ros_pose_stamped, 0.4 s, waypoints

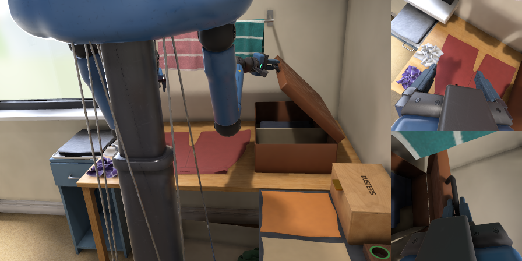R 609 -418 1175, 62 -77 -16, 0 -20 98, 16. L 490 144 1105, 57 21 -80, 34 -94 0, 94. Base. Camera -977 -334 1516, 91 18 -38, 16 -98 -8
right_pose: {position: {x: 0.6092, y: -0.4181, z: 1.1749}, orientation: {x: 0.732, y: 0.206, z: 0.252, w: 0.599}}
right_gripper: {position: 0.0165}
left_pose: {position: {x: 0.4904, y: 0.1444, z: 1.1055}, orientation: {x: -0.933, y: -0.166, z: -0.314, w: 0.055}}
left_gripper: {position: 0.0940}
base: {forward: 0.0000, left: 0.0000, turn_left: 0.000}

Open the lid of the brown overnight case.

right_pose: {position: {x: 0.6082, y: -0.4279, z: 1.1807}, orientation: {x: 0.730, y: 0.209, z: 0.255, w: 0.598}}
right_gripper: {position: 0.0146}
left_pose: {position: {x: 0.4903, y: 0.1433, z: 1.1058}, orientation: {x: -0.933, y: -0.166, z: -0.316, w: 0.056}}
base: {forward: 0.0001, left: -0.0003, turn_left: 0.000}
